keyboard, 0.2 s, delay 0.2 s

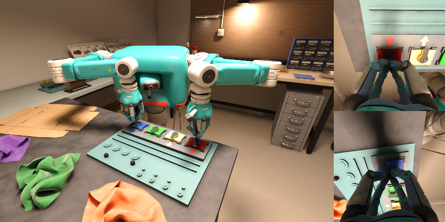R -148 350 626, 0 100 0, 99 0 13, 10, tips 0 -11 123, 12 0 123, 0 12 123, -11 0 123. L 100 347 498, -1 100 -1, -97 -1 -26, 0, tips 0 7 122, 7 0 124, 0 -6 124, -8 0 123. Base. Camera 1221, -1 46 89, 100 3 0

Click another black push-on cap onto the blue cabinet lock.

R> d2 q1 x10 L> index 1 0 0
